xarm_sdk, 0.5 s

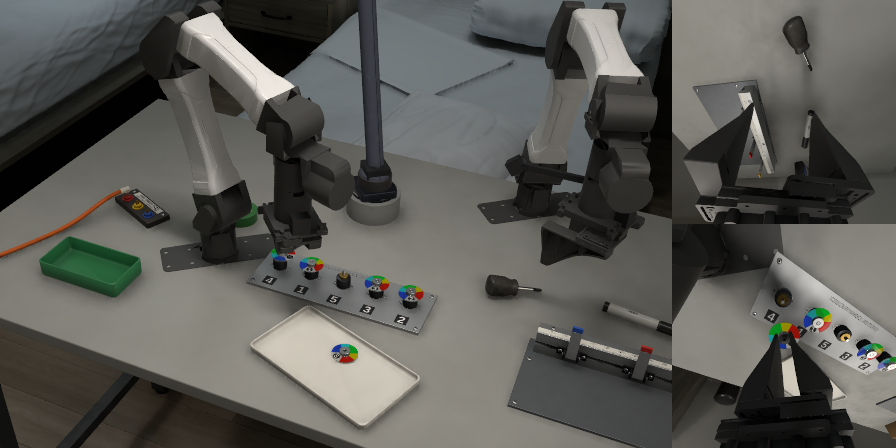R 167 -210 73, 2 -3 -100, -6 100 -4, 15. L 351 172 139, 1 -1 -100, -54 84 -2, 75. Camera 1203 -438 861, -78 24 -57, 27 96 3
right.set_servo_cartesian([166.8, -210.4, 72.9, -177.9, 0.9, -176.8])
right.set_gripper_position(166)
left.set_servo_cartesian([351.3, 172.3, 139.0, -179.0, 0.1, -147.2])
left.set_gripper_position(850)

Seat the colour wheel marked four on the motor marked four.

right.set_servo_cartesian([140.2, -208.3, 65.5, -178.4, 0.5, -163.7])
right.set_gripper_position(53)
left.set_servo_cartesian([351.4, 172.4, 138.9, -179.0, 0.2, -147.2])
